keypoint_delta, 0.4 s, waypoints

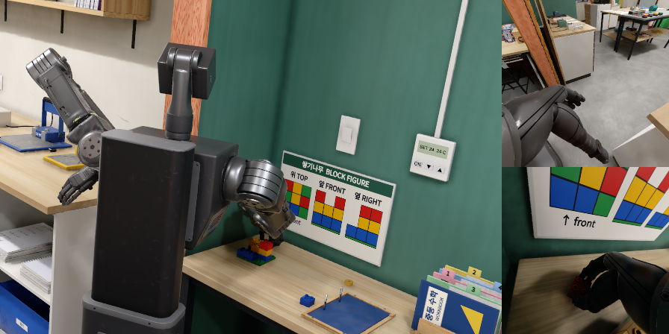R 162 772 1975, -4 92 38, 99 0 11, 26, tips 12 19 104, 20 57 106, 5 58 105, -8 34 53, -18 33 48. L -463 595 1745, -26 82 52, 71 -21 67, 81, tips 13 10 103, 18 -89 104, 3 -89 105, -11 -90 102, -24 -88 86. Base. Camera 790, 3 25 97, 99 -12 0

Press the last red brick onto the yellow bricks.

R504476500507500497476500500t503529489i498484495m500486494r500500498l500500497 L500500500 B500500500
